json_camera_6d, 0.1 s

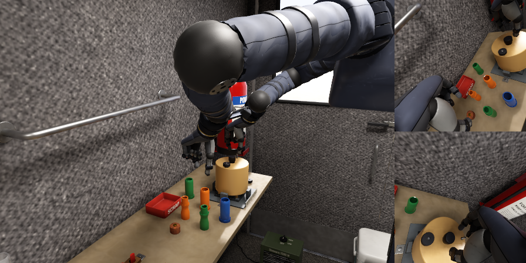R 139 67 1060, 1 96 28, -52 -23 83, 24, tips 15 20 124, 15 74 125, 6 44 74, -10 40 66, -21 39 60. L 13 105 830, 2 96 27, 52 23 -83, 29, tips 15 -17 124, 15 -77 125, 6 -44 74, -10 -40 66, -21 -39 60. Base. Camera 1305, -2 -96 -27
{"right": {"position": [0.139, 0.067, 1.060], "rotation": [-0.857, 0.153, -0.493, -0.516, -0.230, 0.825], "gripper": 0.024, "thumb": [0.015, 0.020, 0.124], "index": [0.015, 0.074, 0.125], "middle": [0.006, 0.044, 0.074], "ring": [-0.010, 0.040, 0.066], "little": [-0.021, 0.039, 0.060]}, "left": {"position": [0.013, 0.105, 0.830], "rotation": [0.856, -0.155, 0.494, 0.517, 0.227, -0.825], "gripper": 0.029, "thumb": [0.015, -0.017, 0.124], "index": [0.015, -0.077, 0.125], "middle": [0.006, -0.044, 0.074], "ring": [-0.010, -0.040, 0.066], "little": [-0.021, -0.039, 0.060]}, "base": [0.000, 0.000, 0.000]}

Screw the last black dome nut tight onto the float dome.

{"right": {"position": [0.162, 0.059, 1.090], "rotation": [-0.769, 0.185, -0.612, -0.639, -0.204, 0.741], "gripper": 0.024, "thumb": [0.015, 0.020, 0.124], "index": [0.015, 0.074, 0.125], "middle": [0.006, 0.043, 0.074], "ring": [-0.010, 0.040, 0.066], "little": [-0.021, 0.039, 0.059]}, "left": {"position": [0.014, 0.105, 0.830], "rotation": [0.856, -0.154, 0.494, 0.517, 0.227, -0.825], "gripper": 0.029, "thumb": [0.015, -0.017, 0.124], "index": [0.015, -0.077, 0.125], "middle": [0.007, -0.043, 0.075], "ring": [-0.010, -0.040, 0.066], "little": [-0.021, -0.039, 0.060]}, "base": [0.000, 0.000, 0.000]}
